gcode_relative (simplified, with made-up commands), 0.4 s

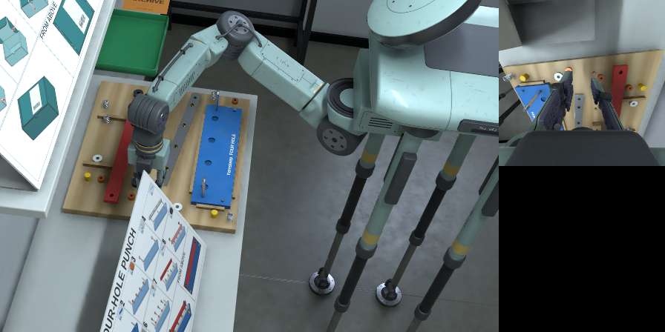R 680 208 949, 0 0 -100, 99 -10 0, 31. Base. Camera 483 1234 2311, -2 -64 -77, -99 -9 10

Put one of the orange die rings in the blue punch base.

G91 G1 X-27.8 Y-3.6 Z-9.6 A0.1 B-0.1 C-43.1 S31.3
